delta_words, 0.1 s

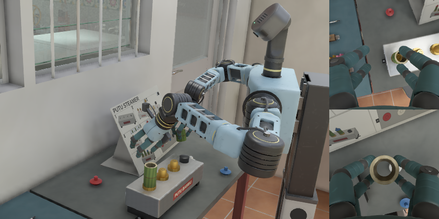R 118 678 1614, -17 96 21, 71 -3 70, 28, tips 19 -21 130, 19 23 131, -19 23 131, -19 -22 131. L -30 549 1171, -41 82 40, 69 0 72, 47, tips 18 32 131, 19 -32 131, -19 -32 131, -19 32 131. Base. Camera 826, 2 33 94, 100 -7 0

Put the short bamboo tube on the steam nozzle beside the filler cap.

R left 15 up 20 near 75 tipnear 3 ccw 20 tipleft 3 close 15t500506498i500489497m500488497r500511497 L right 0 open 1t500500500i500499500m500500500r500501500 B500500500
